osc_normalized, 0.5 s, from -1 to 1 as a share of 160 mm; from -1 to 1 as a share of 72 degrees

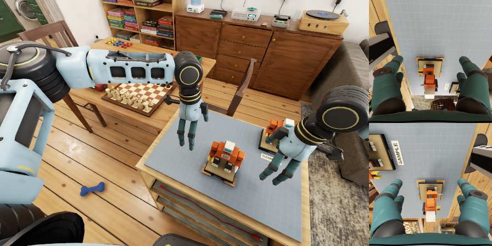R 407 -172 163, 3 14 -99, -98 19 0, 105, tips 18 -62 132, 19 60 132, -19 65 130, -19 -65 130. L 454 73 164, -2 -14 -99, 98 -18 0, 107, tips 18 63 131, 19 -60 132, -19 -66 129, -19 65 130. Base. Camera 130 20 575, 64 17 -75, 26 -97 0

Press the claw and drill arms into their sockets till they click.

[-0.025, -0.132, 0.239, 0.000, 0.000, 0.000, -1.00, 0.000, 0.000, 0.000, 0.000, 0.000, 0.000, 0.000, -0.002, 0.010, 0.000, 0.001, 0.007, 0.024, 0.136, 0.238, 0.000, 0.000, 0.000, -1.00, 0.000, 0.000, 0.000, 0.000, 0.000, 0.000, 0.000, 0.000, 0.000, 0.000, -0.004, 0.008, 0.000, 0.000, 0.000]
